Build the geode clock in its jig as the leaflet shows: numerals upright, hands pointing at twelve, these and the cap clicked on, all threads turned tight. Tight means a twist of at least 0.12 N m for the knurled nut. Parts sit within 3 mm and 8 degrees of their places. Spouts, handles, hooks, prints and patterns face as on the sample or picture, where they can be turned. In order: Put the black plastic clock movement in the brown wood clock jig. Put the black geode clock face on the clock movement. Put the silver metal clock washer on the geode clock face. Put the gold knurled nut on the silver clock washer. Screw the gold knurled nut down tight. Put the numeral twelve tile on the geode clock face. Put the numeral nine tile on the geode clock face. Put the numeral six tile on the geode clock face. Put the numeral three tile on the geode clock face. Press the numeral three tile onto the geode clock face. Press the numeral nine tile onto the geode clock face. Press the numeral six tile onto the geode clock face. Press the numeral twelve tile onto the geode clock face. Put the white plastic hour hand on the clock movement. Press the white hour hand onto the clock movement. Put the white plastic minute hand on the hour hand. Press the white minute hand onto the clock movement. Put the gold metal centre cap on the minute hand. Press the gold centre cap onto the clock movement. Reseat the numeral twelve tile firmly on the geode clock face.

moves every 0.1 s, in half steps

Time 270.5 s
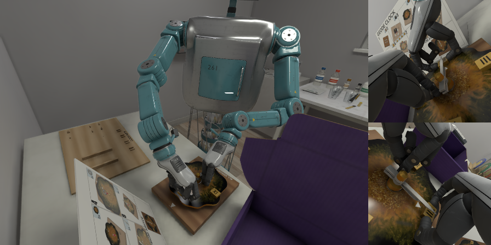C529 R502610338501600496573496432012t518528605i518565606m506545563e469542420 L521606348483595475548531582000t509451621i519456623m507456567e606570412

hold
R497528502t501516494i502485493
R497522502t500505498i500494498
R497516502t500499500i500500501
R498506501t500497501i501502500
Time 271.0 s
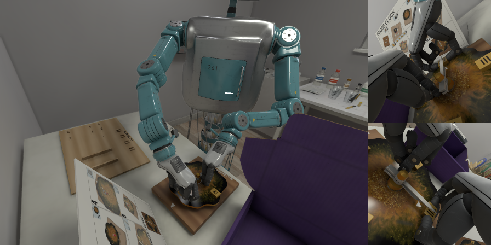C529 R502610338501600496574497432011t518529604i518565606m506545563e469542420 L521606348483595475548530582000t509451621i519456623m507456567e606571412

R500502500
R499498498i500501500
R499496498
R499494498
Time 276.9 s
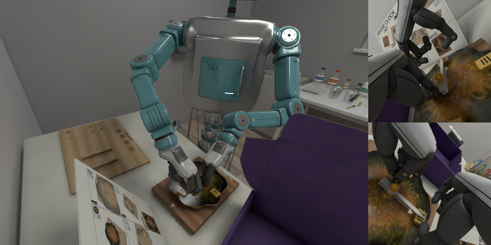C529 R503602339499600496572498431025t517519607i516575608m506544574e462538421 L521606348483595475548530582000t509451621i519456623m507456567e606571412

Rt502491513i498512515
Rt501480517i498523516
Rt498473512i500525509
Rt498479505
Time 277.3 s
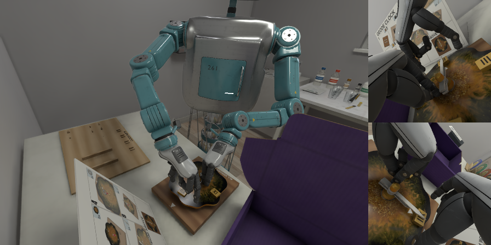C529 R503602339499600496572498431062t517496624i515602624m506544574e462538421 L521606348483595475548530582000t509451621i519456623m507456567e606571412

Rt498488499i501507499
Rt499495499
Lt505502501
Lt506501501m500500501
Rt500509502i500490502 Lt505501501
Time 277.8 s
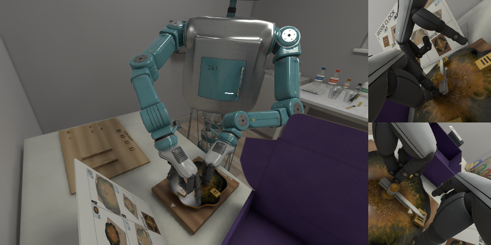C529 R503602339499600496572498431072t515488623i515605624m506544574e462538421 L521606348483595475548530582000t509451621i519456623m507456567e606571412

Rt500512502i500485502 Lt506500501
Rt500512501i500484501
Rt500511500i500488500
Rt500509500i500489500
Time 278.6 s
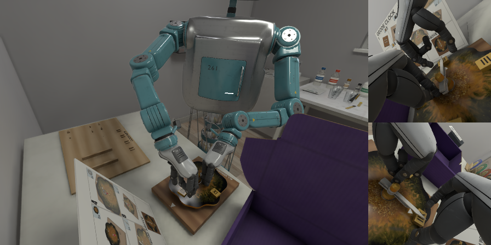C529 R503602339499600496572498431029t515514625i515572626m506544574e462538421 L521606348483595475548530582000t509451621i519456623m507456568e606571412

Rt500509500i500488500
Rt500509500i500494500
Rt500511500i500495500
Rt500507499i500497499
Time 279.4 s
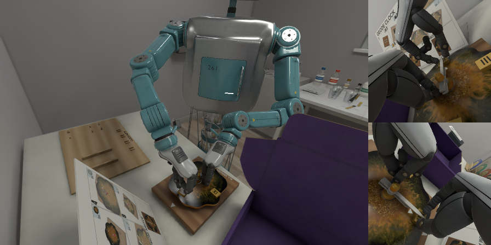C529 R503602339499600496572498431003t516532624i516556624m506543574e462538421 L521606348483595475548530582000t509451621i519456623m507456568e606571412

Rt499501501i499504501m499500500
Rm500500501
Rt499493502i498512503
Rt500497501i499505501
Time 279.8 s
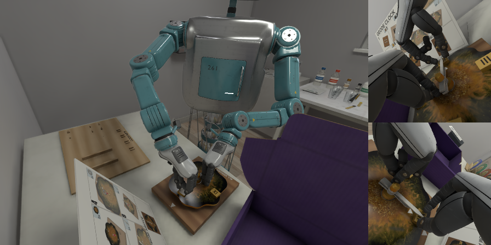C529 R503602339499600496572498431005t515532625i515561626m506543575e462538421 L521606348483595475548530582000t509451621i519456623m507456568e606571412

Rt500499500
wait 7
R498504497
hold
R499506498
R501508497
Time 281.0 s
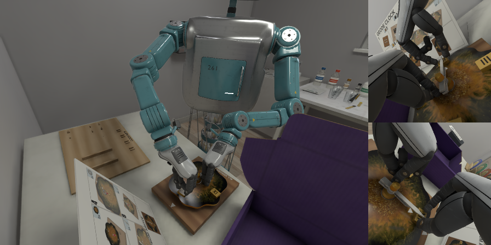C529 R503603339499600496572498431006t515532625i515562626m506543575e462538421 L521606348483595475548530582000t509451621i519456623m507456568e606571412

R499508498
R499508498
hold
R498510497
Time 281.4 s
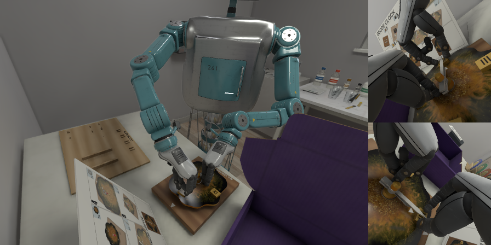C529 R503603339499600496572498431006t515532625i515562626m506543575e462538421 L521606348483595475548530582000t509451621i519456623m507456568e606571412

hold
hold
R499510498
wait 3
Rt501501500
Rt501501499
hold
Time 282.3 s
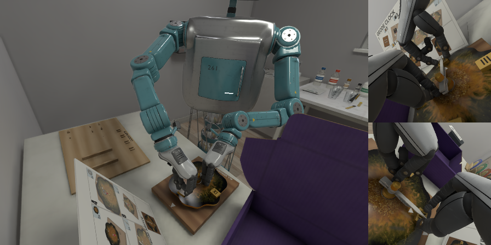C529 R503603339499600496572498431006t515532624i515562625m506543575e463539421 L521606348483595475548530582000t509451621i519456623m507456568e606571412

hold
hold
R499510498501506502500
R499510498501512502500i500501500
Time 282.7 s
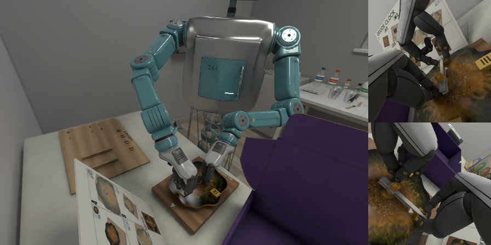C529 R503603339499600496570498429006t515531624i515561625m506543575e462538421 L521606348483595475548530582000t509451621i519456623m507456568e606571412

R497510499500514500500
R497510499502514499500
R499512498t500502500i500497499m500500499
R499514498501504502500t501506499i501492498m500500497
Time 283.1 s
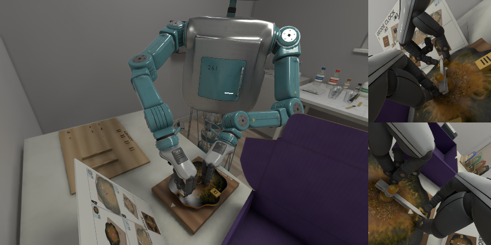C529 R503604339499600496565498424006t515531624i516561625m506543574e461538422 L521606348483595475548530582000t509451621i519456623m507456568e606571412

R497516499t501511497i502488496
R496518500t501513496i502487496m500500497
R496520500t501511497i502489497m500500497
R497522502t501508498i502491497m500500497
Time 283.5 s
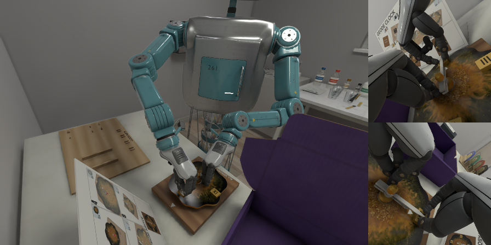C529 R503603339499600495564497423002t515534623i516559625m507544570e461538422 L521606348483595475548530582000t509451621i519456623m507456568e606571412

Rt501507498i501492497m500500497
Rt501505499i501494498m500500497
Rt500503499i500495499m500500497
Ri501496499m500500497
hold
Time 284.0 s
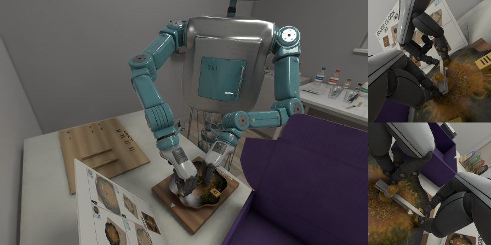C529 R503603339499600495564497423002t515534623i516559625m507544566e461538422 L521606348483595475548530582000t509451621i519456623m507456568e606571412

R496518500t500501500i500498499m500500501
R496516500t500498501i499502500m500501504
R497512499t500495501i499505501m500500505
R497510499i499505501m500500503
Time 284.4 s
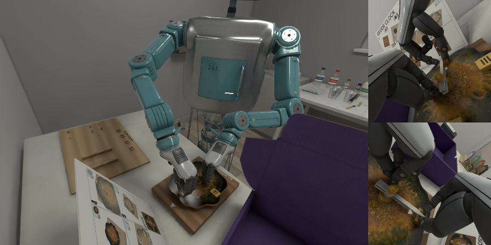C529 R503603339498600496564498423003t515534623i516560624m507544569e461538422 L521606348483595475548530582000t509451621i519456623m507456568e606571412

Rt500493501i499506501m499500502
Rt500493502i499506501m499500502
R497514499t501493502
R497514499m500500502
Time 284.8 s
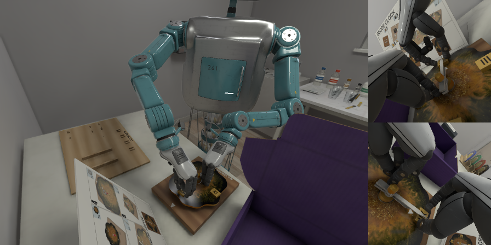C529 R503604339498600496564498423009t515531624i515566626m506544572e461538422 L521606348483595475548530582000t509451621i519456623m507456568e606571412

R497514499i500499500m500500502
R498516501t500494502
hold
Rt500493502m500500501
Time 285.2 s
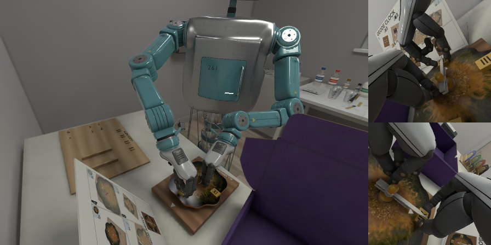C529 R503604339498600496564498423009t515530624i515565626m506544573e461538422 L521606348483595475548530582000t509451621i519456623m507456568e606571412

Rt501493501i500499500
R496516500
R496514500502498499500t501491501i500501500
R496512500502494499500t501488501i500504500
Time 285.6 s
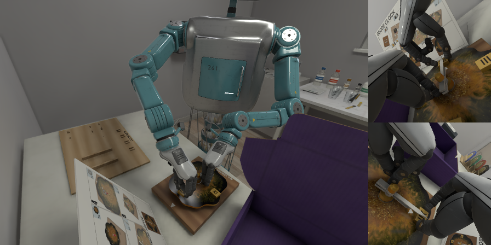C529 R502604339499600496565498424014t515526625i515566626m506544574e461539422 L521606348483595475548530582000t509451621i519456623m507456568e606571412

R498510501500488500500t501488501
R499500498500484500500t500497499
R499498498500486500500
R501502497500492500500t500504499
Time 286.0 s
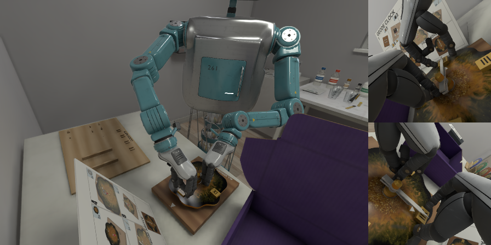C529 R502604339499600496572498431021t515521624i515569626m506544574e462539421 L521606348483595475548530582000t509451621i519456623m507456568e606571412

R501506497t500504500
R500508496
R498508497
R499508498
Rt499502500
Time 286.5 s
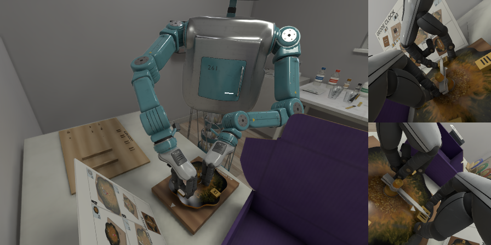C529 R502605339499600496572498431017t516524625i515569626m506544574e463540421 L521606348483595475548530582000t509451621i519456623m507456568e606571412

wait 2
Rt499506500i500494500
Rt500506500
Rt500506500i500496500
Rt500504499i500494499
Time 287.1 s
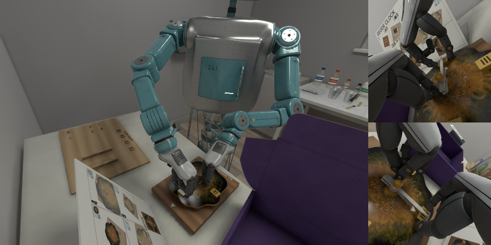C529 R502605339499600496572498431013t515527625i515566626m506544574e463539421 L521606348483595475548530582000t509451621i519456623m507456568e606571412

Rt501511497i502487496m500500498
Rt502518494i503480493m500500497
Rt502520494i504479493m500500497
Rt502522492i504477491m500500497
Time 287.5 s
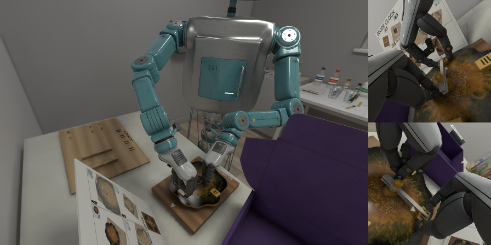C529 R502605339499600496572498431010t515529624i515564626m506544572e463540421 L521606348483595475548530582000t509451621i519456623m507456568e606571412

Rt502524491i504475490m500500497
Rm500500497
Rt503525491i505474489m500500497
Rt503523492i505476490m500500497
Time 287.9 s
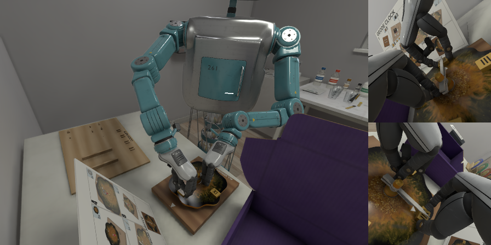C529 R502605339499600496572498431010t515529624i516564626m506544568e463540421 L521606348483595475548530582000t509451621i519456623m507456568e606571412

hold
Rt505526490i499473488m500500497
Rt506531487i500468485m500500497
R498502497500500500500t506532486i501467484
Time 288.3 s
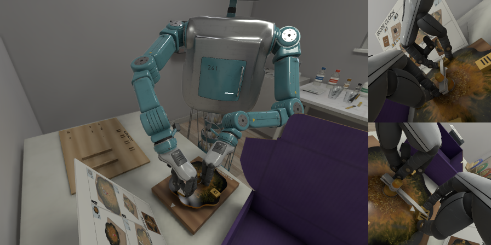C529 R502605339499600495572498431009t513530624i518564625m506544565e463540421 L521606348483595475548530582000t509451621i519456623m507456568e606571412

R498502497t507532487i503468485m500501498
Rt507532486
hold
Rt505530488i505471487
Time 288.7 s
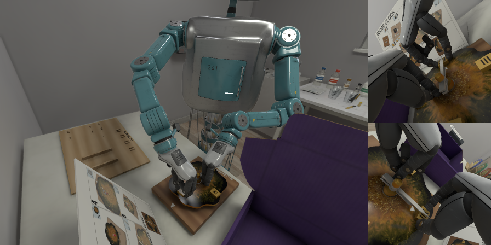C529 R502605339499600495572497431010t516530624i516564625m506545563e463540421 L521606348483595475548530582000t509451621i519456623m507456568e606571412

Rt501514496i501486496
R500506500503498501500t498500500i501500500
Rt498499500i501501500
Rt498498500i501501500
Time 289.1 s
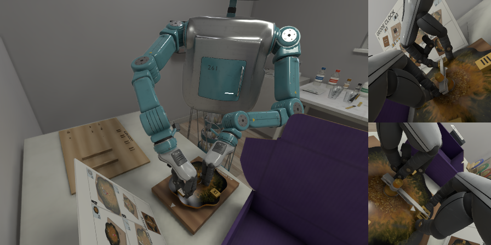C529 R502605339499600496573498431012t516529624i515567626m506545563e463540421 L521606348483595475548530582000t509451621i519456623m507456568e606571412

Rt499497500i501501500
Rt499497500
Rt500497500i501501500
Rt499497500
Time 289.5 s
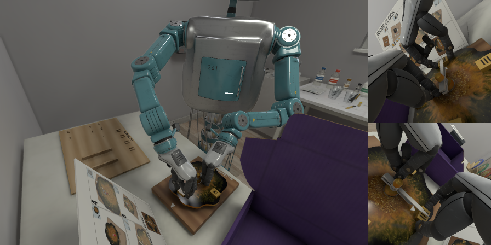C529 R502605339499600496573498431015t516527624i516567626m506545563e463540421 L521606348483595475548530582000t509451621i519456623m507456568e606571412

Rt500497500i500501499
R501504497
R501500497500498500500i499501500m500499503
R501494497500492500500t500502500i499497500m500498511
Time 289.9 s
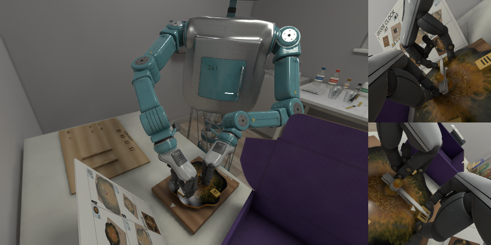C529 R502605339498600496573498432017t515525624i516568625m506545563e463540421 L521606348483595475548530582000t509451621i519456623m507456568e606571412

R501490497500490500500t500511498i500489498m500499508
R501490497503490501500t501519495i502481494m500500502
R499492498503492501500t499498501i499503501m500500502
R499498498i499509502m500500502
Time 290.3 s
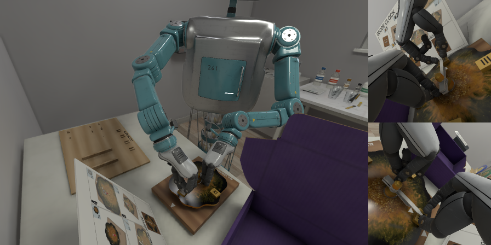C529 R503603339498600497578499437000t516536621i517557622m506544570e465538420 L521606348483595475548530582000t509451621i519456623m507456568e606571412

Rt499488503m500500502
Rm500500502
Rt501498500i500501500m500500502
hold
hold
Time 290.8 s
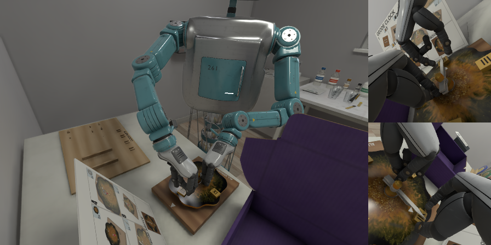C529 R502602339498600497578499437016t515525624i515569625m506543574e465538420 L521606348483595475548530582000t509451621i519456623m507456568e606571412

hold
R498504497
hold
hold
R501502497499500498500t500501500i500499500
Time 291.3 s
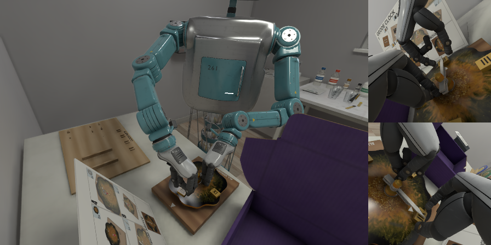C529 R502603339499600497578499437016t515525624i515568625m506543574e465538420 L521606348483595475548530582000t509451621i519456623m507456568e606571412

R501502497498498497500t500505500i500495500
R499502498498498497500
R499502498497498495500i500495500
R501502497498498494500t500504500i500496500
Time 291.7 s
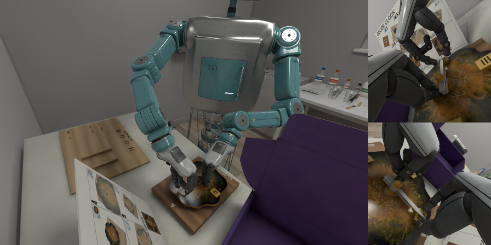C529 R502602339502600495579495439008t516530624i516563625m506543574e464539421 L521606348483595475548530582000t509451621i519456623m507456568e606571412

R501502497500498496500t500502499i500496499
R501504497t501513496i502486495m500500498
R498506497t499500500i500499500m499500500
R498508497t500508498i501492498m500500499
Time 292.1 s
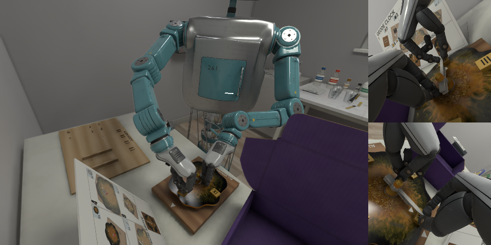C529 R502603339503600494579494439000t516536623i516556624m506543573e464540421 L521606348483595475548530582000t509451621i519456623m507456568e606571412

R499508498t501514495i502487495m500500497
R499510498t502518493i504482492
R501508497500500500500t499493503i498509503m500500502
Rt498490503i496512503
